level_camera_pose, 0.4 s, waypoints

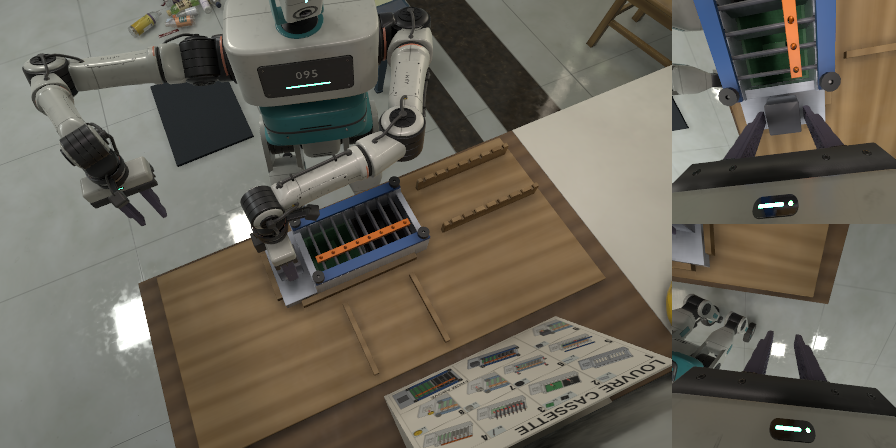R -479 856 461, 0 100 0, -92 0 -39, 39. L -179 932 372, 0 100 1, 39 1 -92, 70. Base. Camera 1006, -6 89 44, 100 7 0
R380714365500600500408500461039 L455733343500600501539501408070 B500500500

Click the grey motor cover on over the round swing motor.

L455727343500600501538501408070
